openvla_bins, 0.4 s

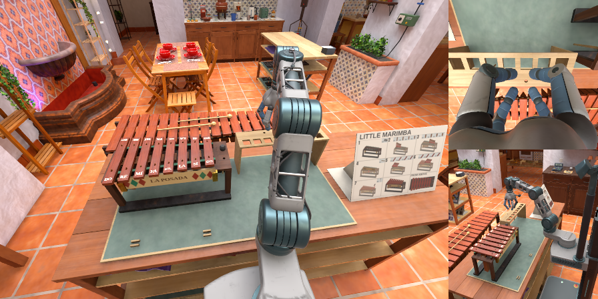R 201 -109 786, 0 74 68, -80 -41 44, 39, tips 0 -29 157, 29 0 157, 0 29 158, -29 0 157. Base. Head -8 43. Camera 723, 0 -73 -68

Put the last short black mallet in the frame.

195 109 149 132 130 128 61 128 128 128 128 128 128 128 128 128 128 128 128 128 128 128 128 128
